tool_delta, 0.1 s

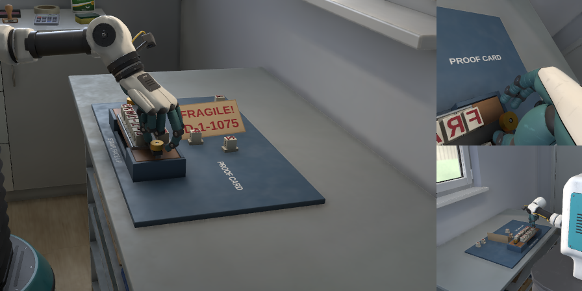R -92 463 1050, 3 100 1, 86 -2 -51, 39, tips 15 20 123, 25 73 126, 6 74 126, -10 40 62, -21 39 58. Base. Camera 548, 2 41 91, 100 -5 0

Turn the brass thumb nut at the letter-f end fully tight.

R502501500500500500502t500499501i499501500m500500500r500500502l500500502 B500500500
